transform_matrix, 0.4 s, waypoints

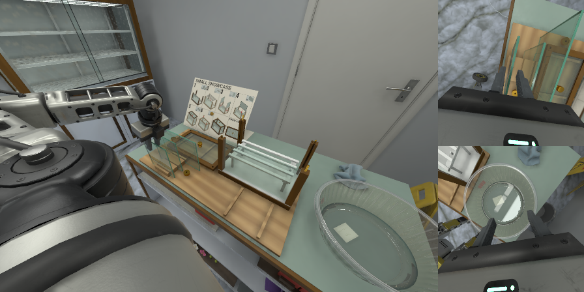R 552 -153 270, 16 26 -95, 86 -51 0, 67. L 218 562 160, -7 30 -95, 98 21 -1, 24. Base. Head 47 39. Camera 98 63 514, 53 57 -63, 74 -68 0
right matrix: 0.489 0.858 0.157 0.552 0.816 -0.513 0.264 -0.153 0.308 -0.001 -0.952 0.270; gripper: 0.067
left matrix: -0.201 0.977 -0.071 0.218 0.929 0.213 0.302 0.562 0.310 -0.005 -0.951 0.160; gripper: 0.024
base: 0.000 0.000 0.000
head: 0.828 0.675

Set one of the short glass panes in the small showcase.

right matrix: 0.489 0.858 0.157 0.552 0.816 -0.513 0.264 -0.153 0.307 -0.001 -0.952 0.270
left matrix: -0.201 0.977 -0.069 0.217 0.929 0.213 0.303 0.562 0.310 -0.003 -0.951 0.151; gripper: 0.000
head: 0.826 0.676
